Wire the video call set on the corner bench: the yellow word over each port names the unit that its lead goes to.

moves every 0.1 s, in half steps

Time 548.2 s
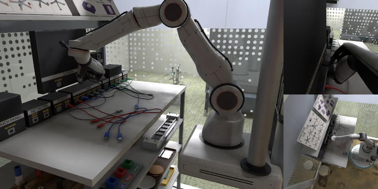C517 R424576549460584536556491582000t522557653i527575656m509564589r486561580l469559572e528494471

R494496502r500500499
R504496500t503502499i500496497m500499504r500499502l501499502
R504498500t502492501i498508499m500497510r500496505l501498503
R504498500t502485502i497516500m499500511r500497512l501497510
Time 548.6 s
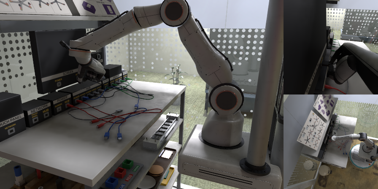C517 R424576549459584536555491583000t523555653i526576655m510562594r486559582l469558574e529493470

R506496500t502484502i498517501l501498506
R506496500t501487501m499502505
Rt500496500i500503500m500500503r500500503l500500502
R504496500t500501500
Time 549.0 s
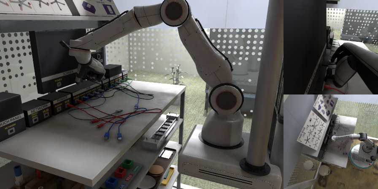C517 R424576549460584536555491583019t524538655i525593656m509564603r486557592l470556581e530493470

R506478498m500499502l500500503
R512460495500502500500
R535456484500512500500m500499502
R556462472498522502500l501499501
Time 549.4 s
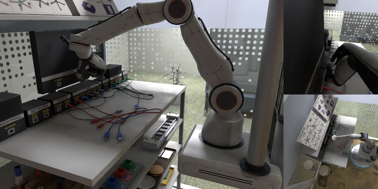C517 R428569548461584537558491581015t525541655i525593656m509562605r486557594l469556584e533491469

R559476460498532502500
R551488454498538500500
R543496453500540500500
R539500455500540500500
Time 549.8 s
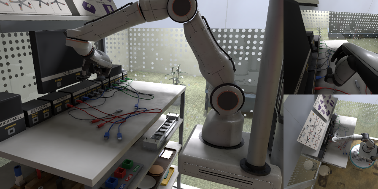C517 R439566539470584545577493564015t525541655i525593656m509562605r486557594l470555585e534490466

R537506457498540500500
R533510460498540502500
R533516460498540502500
R531522462500540500500
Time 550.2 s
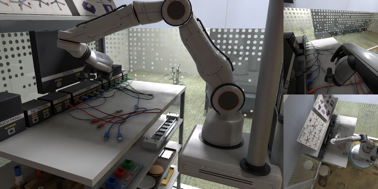C517 R447568530483584551592495539015t525541655i525593656m509562605r486557594l470555585e529493465

R528526466500540500500
R526530468500540502500
R526532470498538502500
R526534470498540502500
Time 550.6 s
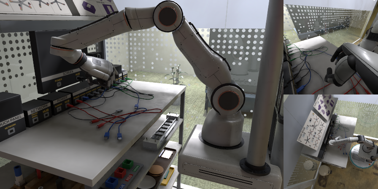C517 R452573523495584555599496514015t525541655i525593656m509562605r486557594l470555585e522498465

R526536472500540502500
R528538472500540502500
R528540470500540502500
R528542468500540502500
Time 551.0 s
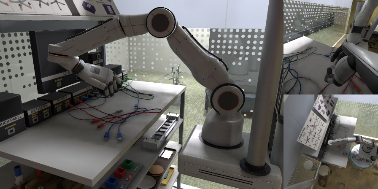C517 R459582516512584554598498481015t525541655i525593656m509562605r486557594l470555585e516503467

R528548468500538502500
R530550468498536502500
R530550470498530502500
R524542474498522502500
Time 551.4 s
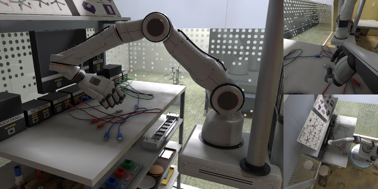C517 R465591509524583550591500458015t525541655i525593656m509562605r486557594l470555585e513506469

R515524485498512500500
hold
hold
hold
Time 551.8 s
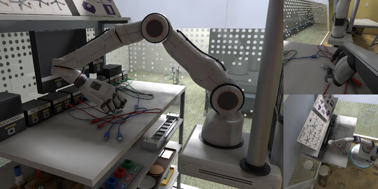C517 R467596506528583548587499451015t525541655i525593656m509562605r486557594l470555585e513507470

hold
hold
R502500502
hold
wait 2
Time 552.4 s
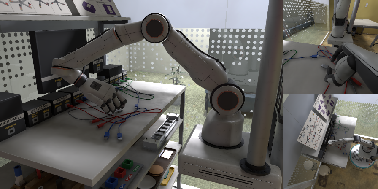C517 R467596506527584547587499451015t525541655i525593656m509562605r486557594l470555585e513507470

R507512510498508502500
R513526517494514504500t500504499i500496499m500500498r500500498l500501498
R513534517494514504500t500501500i500499500m500500501r500500501l500501500
R507532508494510504500t500504499i500496499m500500498r500500498l500500499
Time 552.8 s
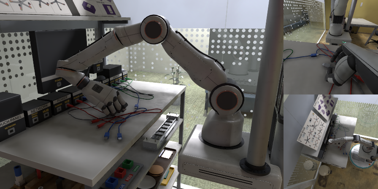C517 R469602509529586542583500444012t525543654i525591656m509562605r486557593l470556584e512508473

R504528502t500500501i500500501m500500501r500500501l500500501
R502520502498502502500t500501499i500497499m500501500r500500499
Rt500499500i500500501m500500502r500500501
Rt499498501r500500501
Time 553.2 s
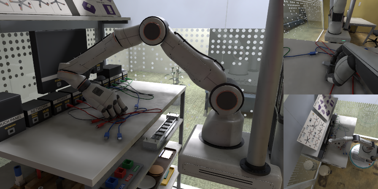C517 R469605509529586541582500442010t525544653i525589656m509562605r486557593l469556584e511510474

hold
Ri499502501
Rt498497501
R504504502t499503501i500497501
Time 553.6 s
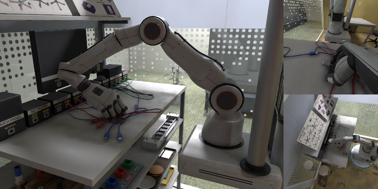C517 R469605509529587541582500442010t525544654i525590656m509561605r486557594l469556584e511510474

R504502502t499504501
R506502504i500496501
Rt499503500i500495500
R504502502t499502500i500495500
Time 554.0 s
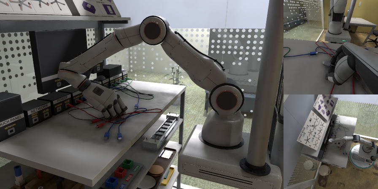C517 R469605509529587541582500442004t525548654i525585656m509561605r486557594l469556584e512509474

Rt499502500i500495500
Rt499500500i500499500
Rt500506498i501494497m500500497r500501497l501500498
Rt500511495i502489494m500499495r500500496l501501496
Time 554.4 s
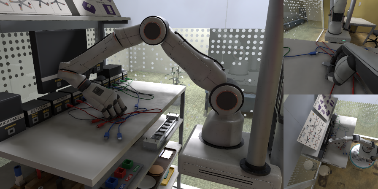C517 R469605509529587541582500442001t525550654i526582656m509561604r486557592l470556583e511509474

Rt501513495i503487494r500500496
R506494500m500500495r500500496l501501496
R504476502i501493498m500500495r500500496l501501497
R504458506t500504499i500496499r500501496l500501497
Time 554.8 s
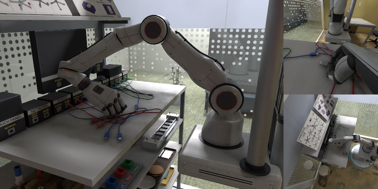C517 R469602509529587541582500442000t525555653i527576654m509561597r486557587l470558578e512509474

R509448513t500502500i500498500m500500496r500501496l500500497
R513454515t500504499i500496499m500500496r500501496l500501497
R511476509t501506498i501495498m500500496r499501496l500501497
R504494504t501507497i501493497m500501497r499501497l500501497
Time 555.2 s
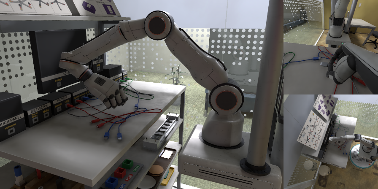C517 R471595511528587541582500442000t525555653i527576655m509561593r486558583l470559575e516505474

Rt501507497m500501497r499501497l500501497
Rt500504498i500496498m500502498r500502498
R502496500m500502498
R503482508502496500500i501496498r500502499
